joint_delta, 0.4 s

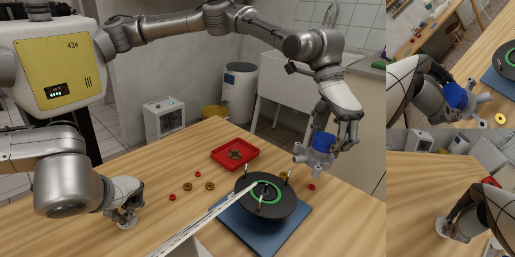R joints 76 59 -79 110 116 -53 -51, 558 -120 22, 0 0 -100, -27 96 0, 1, tips 17 39 134, 17 65 135, 7 47 73, -11 43 64. L joints 94 52 -95 61 114 -45 -7, 852 291 153, 0 0 -100, -87 50 0, 47, tips 13 -16 134, 26 -79 136, 7 -80 136, -11 -47 60. Torso joints 631. Base. Camera 899 -278 477, -55 65 -53, 76 65 0

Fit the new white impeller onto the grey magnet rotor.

R530508499506512503536499t502519493i503482493m500500495r500501497 L501501501499501498500485t500470493i497514497m499515496r500500500 T498 B500500500
